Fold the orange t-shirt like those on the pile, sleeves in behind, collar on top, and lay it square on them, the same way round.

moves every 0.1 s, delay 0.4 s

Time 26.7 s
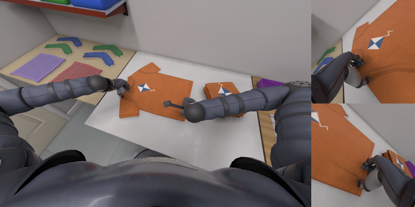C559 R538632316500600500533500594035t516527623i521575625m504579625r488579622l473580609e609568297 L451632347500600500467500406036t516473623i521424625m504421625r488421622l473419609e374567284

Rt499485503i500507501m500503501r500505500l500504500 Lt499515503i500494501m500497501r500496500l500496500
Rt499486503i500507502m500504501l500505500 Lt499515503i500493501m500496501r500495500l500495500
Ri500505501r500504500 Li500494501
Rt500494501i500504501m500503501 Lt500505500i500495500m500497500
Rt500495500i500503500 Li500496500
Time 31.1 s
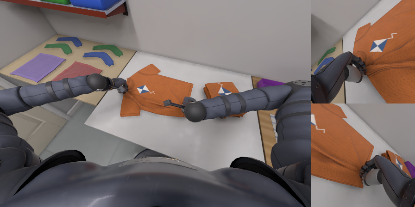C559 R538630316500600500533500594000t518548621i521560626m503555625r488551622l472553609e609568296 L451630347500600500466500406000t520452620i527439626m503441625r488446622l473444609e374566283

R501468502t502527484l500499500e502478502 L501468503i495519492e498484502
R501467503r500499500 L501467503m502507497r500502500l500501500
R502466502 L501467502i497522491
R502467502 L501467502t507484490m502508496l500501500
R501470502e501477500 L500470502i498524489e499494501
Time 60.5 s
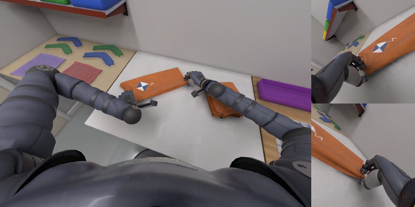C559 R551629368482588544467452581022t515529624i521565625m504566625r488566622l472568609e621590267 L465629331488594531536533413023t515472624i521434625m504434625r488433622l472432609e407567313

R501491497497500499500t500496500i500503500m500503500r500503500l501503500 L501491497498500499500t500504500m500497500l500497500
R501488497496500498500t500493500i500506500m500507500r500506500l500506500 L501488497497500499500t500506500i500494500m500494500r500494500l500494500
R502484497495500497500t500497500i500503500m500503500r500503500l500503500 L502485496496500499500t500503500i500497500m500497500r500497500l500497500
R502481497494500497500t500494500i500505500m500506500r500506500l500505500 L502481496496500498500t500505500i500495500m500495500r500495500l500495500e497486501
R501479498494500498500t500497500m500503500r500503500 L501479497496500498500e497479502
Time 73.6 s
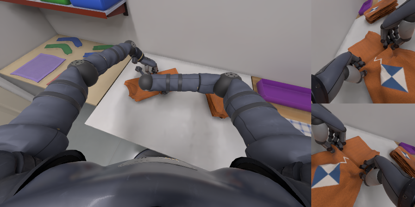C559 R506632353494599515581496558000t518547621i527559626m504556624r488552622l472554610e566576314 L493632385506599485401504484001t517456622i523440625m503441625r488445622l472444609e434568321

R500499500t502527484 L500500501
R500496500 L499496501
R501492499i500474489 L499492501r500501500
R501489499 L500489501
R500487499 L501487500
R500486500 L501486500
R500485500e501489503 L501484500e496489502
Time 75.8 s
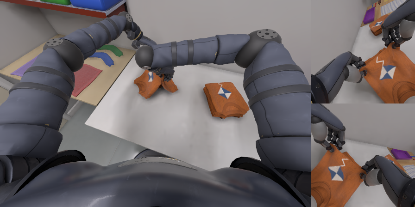C559 R508602353494599515581496558000t516547621i520561627m503555624r488551621l472553610e567544318 L494601385506599485401504484001t517456622i523440625m503441625r487446622l472444609e430552323

R503478501e501479495 L503479501
R503479501e501477494 L503479501
R502481501e502483495 L503481501
R503482501 L503482501
R503483501 L503483501
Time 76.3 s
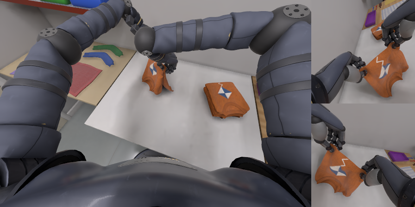C559 R509589354494599515581497558000t516547621i520561627m503555624r488551621l472553610e569532316 L496588386506599485401504484001t517456622i523440625m503441625r487446622l472444609e432545323

R503484501e501483494 L502484501
R503485501e499479492 L502485501
R502486500e500485494 L502486500
R502489500 L502489500
R502490501 L502490501
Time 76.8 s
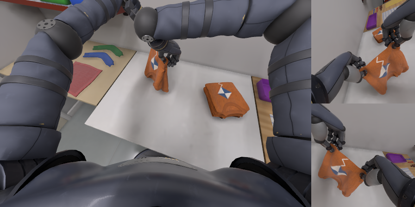C559 R510579354494599515581497558000t516547621i520561627m503555624r488551621l472553610e570524313 L497579387506599485401504484001t517456622i523440625m503441625r487446622l472444609e435540323

R502493501 L502493501
R501496500 L501496500
hold
hold
hold
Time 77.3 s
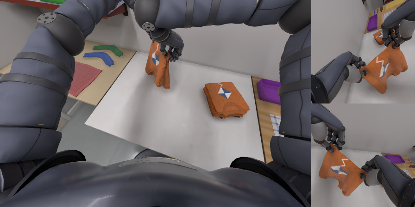C559 R512573355494599515581497558000t516547621i520561627m503555624r488551621l472553610e570517311 L498573387506599485401504484001t517456622i523440625m503441625r487446622l472444609e439537323

hold
hold
hold
hold
hold
hold
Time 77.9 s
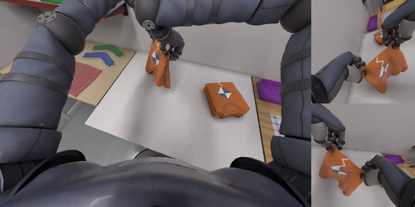C559 R512572355494599515581497558000t516547621i520561627m503555624r488551621l472553610e571516311 L498572387506599485401504484001t517456622i523440625m503441625r487446622l472444609e439536323

Le501506501
hold
Le502510502
R500499500 L500499500
Le503512501
R501499499 L501499499
R504498498500498500500e505493496 L502498497500498500500
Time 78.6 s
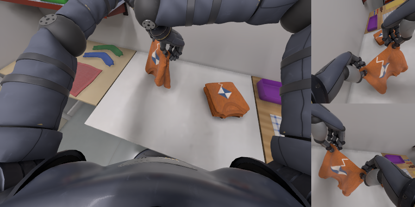C559 R512572355494599515581497558000t516547621i520561627m503555624r488551621l472553610e571516311 L498572387506599485401504484001t517456622i523440625m503441625r487446622l472444609e440538323

R508496498500496500500e510489493 L503496495500496500500
R509495497500495500500e512489492 L503495494500495500500
R510495496500494500500e514491492 L504495493500494500500
R512494496500494500500e517494492 L504494493500493500500
R512493496500493500500r500499500e519496492 L505494492500493500500
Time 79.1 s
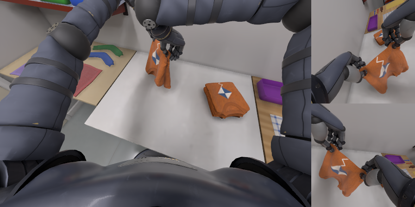C559 R512572354494599514581497559000t516547621i520561627m503555624r488551621l472553610e571515310 L499571387506599485402504482001t517456622i523440625m503441625r487446622l472444609e439542323

R513493496500493500500 L505492492500493500500
R514493496500492500500 L505492491500493500500
R515492496500492500500 L506492490500492500500
R515492496500491500500 L506493489500491499500
R516493496500491500500 L507493489500491499500m501512495
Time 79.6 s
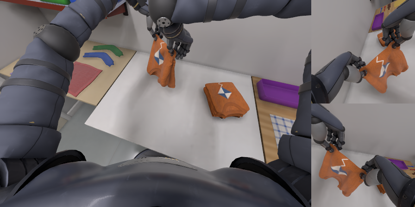C559 R518569353492599514574497568000t516547621i520561627m503555624r488551622l472553610e580511306 L501569383508599486404503471001t516456622i523440625m503441625r487446622l472444609e431543323

R517493496500491500500 L507493488500491500500l500501500
R517493496500490500500l500499500 L508493487500490500500
R518494496500489500500 L508494487500489500500r500501500
R518495496500489500500 L509495486500489500500
R518496496500489500500 L509496486500489500500
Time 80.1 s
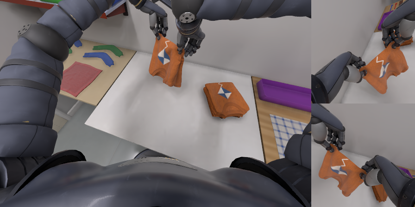C559 R526565351490599513562496578000t516547621i520561627m503555624r488550621l472553610e592511300 L504565378510599488410504457000t516455622i523440625m503440625r487446622l472444609e424541321

R519498496500489500500 L509497485500489500500
R519499496500489500500 L510499485499489500500
R519500496500488500500 L511499484499488500500
R519500496500488500500 L511500484500488500500
R519500497500488500500 L511500483500488500500
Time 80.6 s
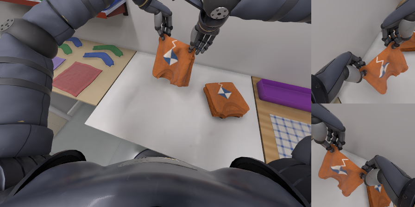C559 R535562349488599510545496589000t516547621i520561627m503554624r488550621l472552610e606515292 L509562371512599490420504440000t516455622i523440626m503440626r487446622l472445609e419538319

R519500497500487500500 L512499483500487500500
R519500497500487500500 L512500482500487500500i496522491
R519500497500488500500 L513500482500488500500
R518499497500488500500 L513500482500488500500
R518499497500488500500 L513499482500487500500
